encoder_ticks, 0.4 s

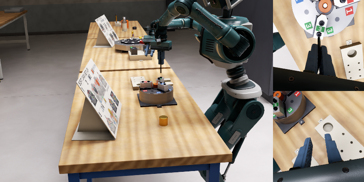R joints 103 91 -101 119 -66 60 -37, 402 -302 199, 31 55 -77, 86 -50 -1, 26. L joints 131 -8 -120 93 136 -61 136, 361 -89 200, 0 0 -100, 86 -51 0, 6. Torso joints 373. Base. Camera 672 1836 692, -8 -94 -32, -100 9 -2
3223,3087,903,3405,1298,2730,1623,26,3537,1960,688,3104,3591,1349,3598,6,373,0,0,2048

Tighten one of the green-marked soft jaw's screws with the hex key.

3223,3087,903,3405,1298,2730,1623,26,3513,1949,670,3111,3570,1379,3609,0,373,0,0,2048
